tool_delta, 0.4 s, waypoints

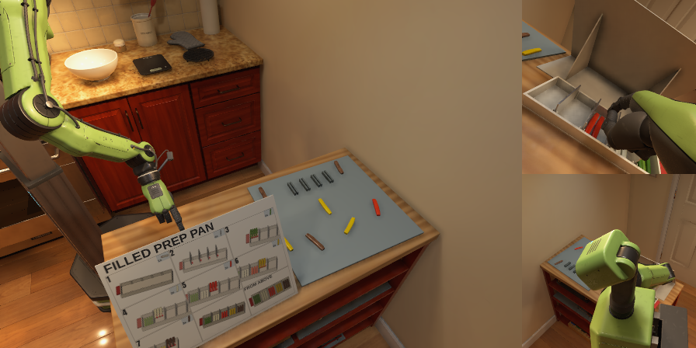R -282 752 575, 10 99 -8, 46 -12 -88, 0, tips 33 78 95, 29 110 121, 6 40 64, -10 38 59. Base. Camera 830, -1 69 72, 100 1 0

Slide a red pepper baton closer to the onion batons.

R496496550504492502500t500500500i500500500m500500500r500500500 B500500500
